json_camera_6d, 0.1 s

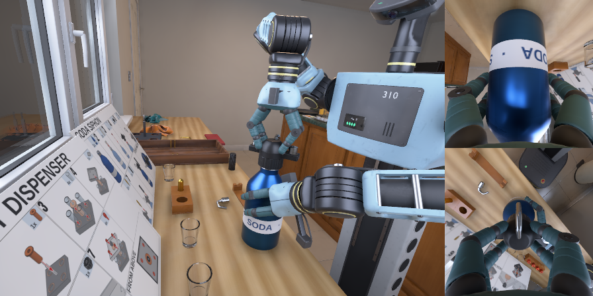R 113 -9 506, -7 95 30, 87 20 -45, 32, tips 20 -23 129, 19 25 130, -19 26 130, -19 -26 130. L 105 130 545, -33 28 90, -93 4 -35, 84, tips 18 49 131, 19 -51 132, -19 -51 132, -19 51 132. Base. Camera 1253, 7 -95 -31
{"right": {"position": [0.113, -0.009, 0.506], "rotation": [0.488, -0.236, 0.840, 0.870, 0.204, -0.448], "gripper": 0.032, "thumb": [0.020, -0.023, 0.129], "index": [0.019, 0.025, 0.130], "middle": [-0.019, 0.026, 0.130], "ring": [-0.019, -0.026, 0.130]}, "left": {"position": [0.105, 0.130, 0.545], "rotation": [0.136, 0.959, -0.248, -0.934, 0.041, -0.354], "gripper": 0.084, "thumb": [0.018, 0.049, 0.131], "index": [0.019, -0.051, 0.132], "middle": [-0.019, -0.051, 0.132], "ring": [-0.019, 0.051, 0.132]}, "base": [0.000, 0.000, 0.000]}

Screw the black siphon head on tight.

{"right": {"position": [0.113, -0.008, 0.505], "rotation": [0.537, -0.227, 0.813, 0.841, 0.218, -0.495], "gripper": 0.035, "thumb": [0.020, -0.026, 0.129], "index": [0.019, 0.028, 0.130], "middle": [-0.019, 0.029, 0.130], "ring": [-0.019, -0.029, 0.130]}, "left": {"position": [0.104, 0.133, 0.545], "rotation": [0.144, 0.958, -0.249, -0.933, 0.048, -0.356], "gripper": 0.069, "thumb": [0.018, 0.001, 0.122], "index": [0.018, 0.015, 0.109], "middle": [-0.020, 0.020, 0.107], "ring": [-0.019, -0.016, 0.110]}, "base": [0.000, 0.000, 0.000]}
